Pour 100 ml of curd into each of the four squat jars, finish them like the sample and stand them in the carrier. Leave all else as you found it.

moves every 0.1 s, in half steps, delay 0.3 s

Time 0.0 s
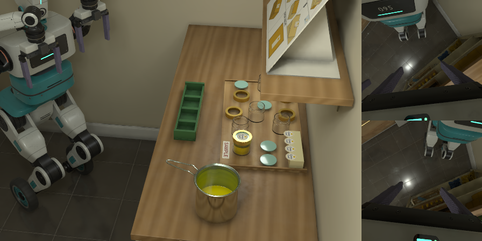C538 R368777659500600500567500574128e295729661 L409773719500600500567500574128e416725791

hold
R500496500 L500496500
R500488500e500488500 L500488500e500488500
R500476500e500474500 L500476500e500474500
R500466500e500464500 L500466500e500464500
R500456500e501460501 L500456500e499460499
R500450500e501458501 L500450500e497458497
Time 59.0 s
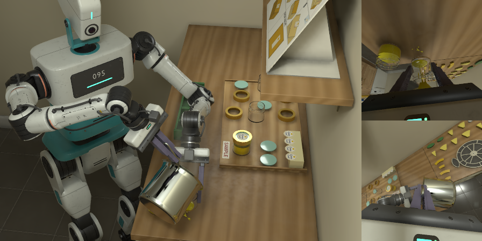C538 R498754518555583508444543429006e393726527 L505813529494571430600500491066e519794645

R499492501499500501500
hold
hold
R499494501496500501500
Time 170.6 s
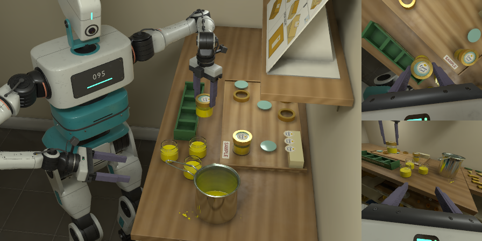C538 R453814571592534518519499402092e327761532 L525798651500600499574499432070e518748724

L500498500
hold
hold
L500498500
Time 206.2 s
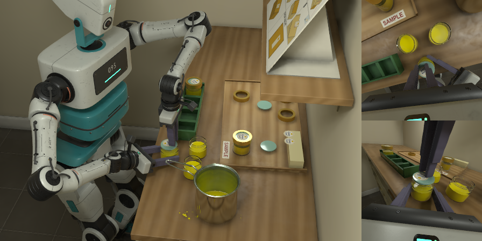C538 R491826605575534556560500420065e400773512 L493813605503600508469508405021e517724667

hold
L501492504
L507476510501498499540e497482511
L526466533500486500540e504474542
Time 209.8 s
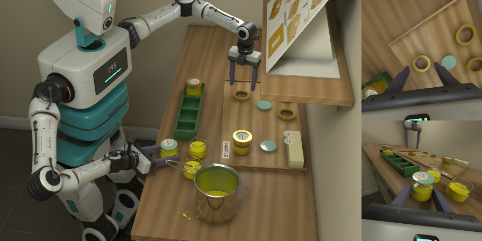C538 R492826605575534556560500420065e400773512 L564814696500600500589500455086e505737741

L436492425500480500460
L434492422499480501460
L435494421499480501460
L435494421499478501460e519480469
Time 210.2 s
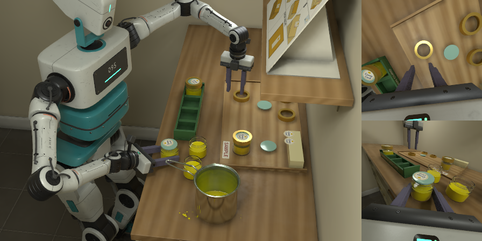C538 R492826605575534556560500420065e400773512 L552812681501600501594500467046e506737740

L435494421499478501480e521476464
L435492423499478501500e523478456
L435494423499478501500e523478453
L435494421499478501500
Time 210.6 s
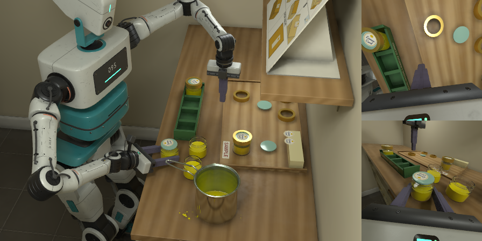C538 R492826605575534556560500420065e400773512 L537811663501600500599500483000e510733734

L435492421499480501500
L435492421499480501500
L435494423499478501500e518472426
L435494423500478500500
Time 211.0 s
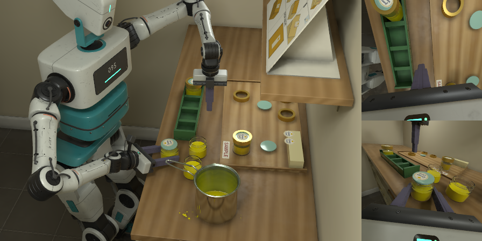C538 R492826605575534556560500420065e400773512 L523809646500600500600500499000e515728721

L435492423500478500500
L435494421499478501500
L435494421499480501500e501482409
L436496422499480501500e494480408
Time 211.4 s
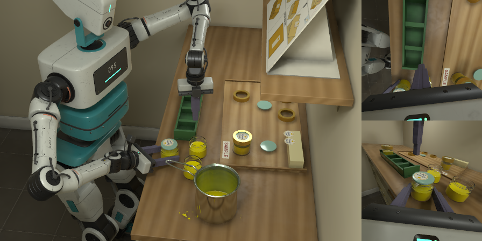C538 R492826605575534556560500420065e400773512 L510808631501600501599499514000e519722703

L438498423497478500500e487484410
L439500428497480500500e484492415
L454504444499486501500e486498434
L470508462499490501500
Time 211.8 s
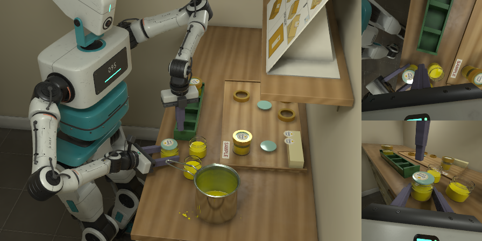C538 R492826605575534556560500420065e400773512 L496807613500600501596499530000e518718682

L487506482
hold
L500500500
hold
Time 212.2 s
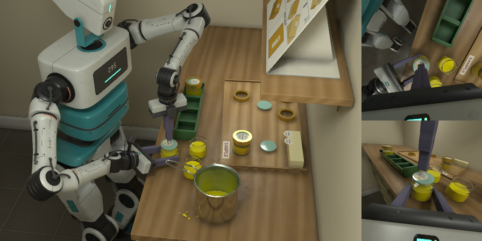C538 R492826605575534556560500420065e400773512 L488808604500600500593500537000e515718671

hold
L500514500
L500524500
L500524500
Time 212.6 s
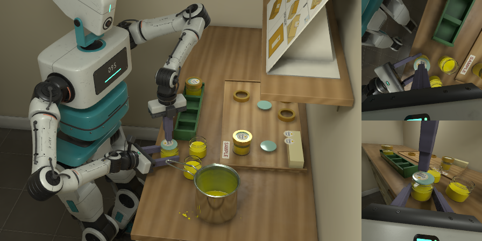C538 R492826605575534556560500420065e400773512 L488808604500600500593500537000e515718671

L500518500
L503510497
L504504493
L506504491
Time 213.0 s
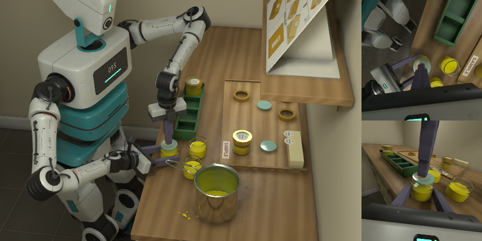C538 R491826605575534556560500420065e400773512 L488813604500600500593500537000e516720670

L506504491
L503506494
L501510496
hold
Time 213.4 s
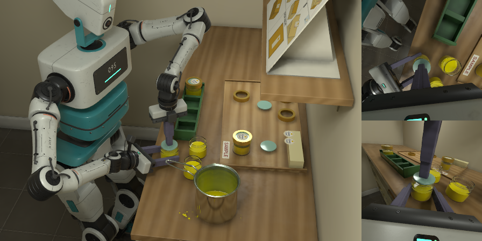C538 R492826605575534556560500420065e400773512 L489813603500600500593500537000e516721669

hold
hold
L501510499
hold
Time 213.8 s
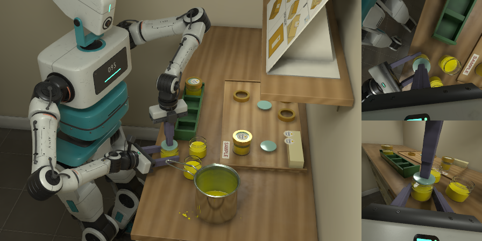C538 R491826605575534556560500420065e400773512 L489813603500600500593500537000e516721668

hold
L501492499500500500540
L506476506500500500540
L529468533500502500540e507480548
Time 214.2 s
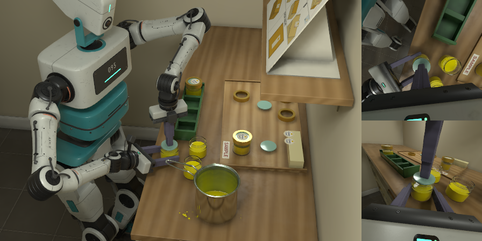C538 R491826605575534556560500420065e400772512 L489813603500600500593500537000e516721669

L552474564500504500540e514486583
L562486580500504500540e514498597
L565498582500504500540e512508600
L568502582500504500536e506512597
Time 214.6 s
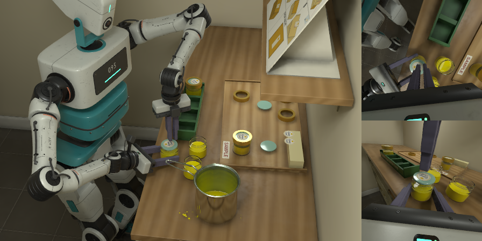C538 R491826605575534556560500420065e400772512 L495808610500600500593500536032e517719678

L567506584501504499500e500516595
L567508584501504499500e495520589
L567508584501504499500e487518588
L567508584503504500500
